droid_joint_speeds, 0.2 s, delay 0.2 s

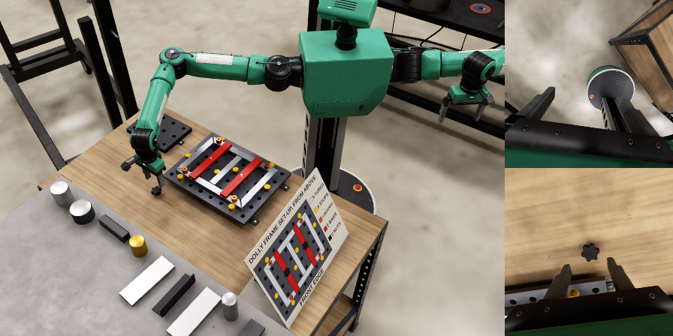R joints 68 102 -78 91 -85 81 -152, 365 -735 83, 0 0 -100, -64 -77 0, 60. L joints 126 72 -91 126 -60 109 -121, 382 332 332, 0 0 -100, 0 -100 0, 110. Torso joints 614. Base. Camera 1555 -395 1411, -68 2 -74, 5 100 -3

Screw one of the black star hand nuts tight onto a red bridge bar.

[0.00, 0.01, -0.01, 0.01, 0.01, -0.02, -0.01, 0.46, 0.00, 0.00, 0.00, 0.00, 0.00, 0.00, 0.00, 0.00, 0.000, 0.000, 0.000, 0.00]
